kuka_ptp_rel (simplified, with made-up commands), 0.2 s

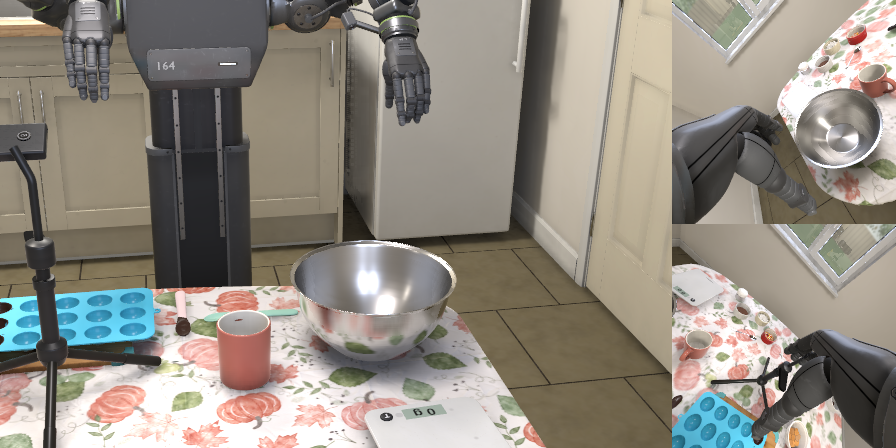R joints 129 44 -113 106 -95 69 -117, 546 -161 424, 0 0 -100, 100 0 0, 81, tips 13 -10 103, 18 89 104, 3 90 105, -11 90 102, -24 88 86. L joints -25 113 29 125 78 -55 56, 477 296 345, 0 0 -100, -100 0 0, 79, tips 13 10 103, 16 -89 104, 3 -73 104, -11 -78 103, -23 -83 88. Torso joints 754. Camera 1895 -89 772, -90 18 -39, 19 98 1

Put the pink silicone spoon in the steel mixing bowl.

L: GRIP(60.5)
L: SET_index({index_x -1.4, index_y 0.0, index_z 0.0})
L: SET_middle({middle_x 1.9, middle_y 16.7, middle_z -26.7})
L: SET_ring({ring_x 1.9, ring_y 21.1, ring_z -37.9})
L: SET_little({little_x 4.4, little_y 36.9, little_z -29.6})
